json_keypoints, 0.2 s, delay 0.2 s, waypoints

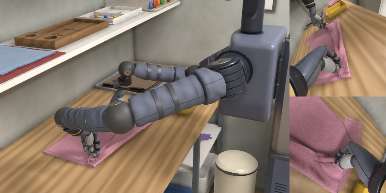R 594 -86 39, -42 -3 -90, 90 6 -43, 0, tips 13 41 124, 22 51 126, 3 51 125, -12 47 122, -28 49 110. L 548 229 34, -19 -2 -98, -14 99 0, 0, tips 14 -37 125, 22 -50 126, 6 -51 125, -12 -47 122, -27 -49 109. Base. Camera -191 1288 798, 41 -83 -39, -90 -44 -2
{"right": {"points": [645.4, -82.4, 147.9, 585.4, -86.2, 43.6, 603.4, -85.0, 35.1], "thumb": [13.1, 41.2, 124.0], "index": [21.9, 50.8, 125.8], "middle": [3.0, 50.7, 125.3], "ring": [-12.5, 47.2, 122.1], "little": [-28.0, 48.7, 109.7]}, "left": {"points": [571.2, 232.3, 151.3, 546.8, 239.2, 33.6, 549.5, 219.4, 33.6], "thumb": [14.0, -37.3, 124.7], "index": [21.7, -49.9, 125.5], "middle": [6.1, -50.8, 125.2], "ring": [-12.5, -46.9, 122.0], "little": [-27.2, -48.9, 108.9]}, "base": [0.0, 0.0, 0.000]}

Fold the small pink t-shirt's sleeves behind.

{"right": {"points": [655.6, -82.0, 146.1, 592.7, -86.4, 43.5, 610.5, -85.3, 34.5], "thumb": [19.9, 79.1, 102.2], "index": [18.2, 27.3, 113.6], "middle": [4.8, 39.7, 119.4], "ring": [-12.4, 48.0, 122.0], "little": [-27.9, 48.7, 109.7]}, "left": {"points": [579.5, 239.3, 153.1, 534.5, 243.1, 41.5, 537.2, 223.3, 41.5], "thumb": [20.6, -78.1, 102.2], "index": [18.2, -26.8, 113.4], "middle": [5.1, -39.9, 119.3], "ring": [-12.4, -47.6, 121.9], "little": [-27.1, -48.8, 108.9]}}
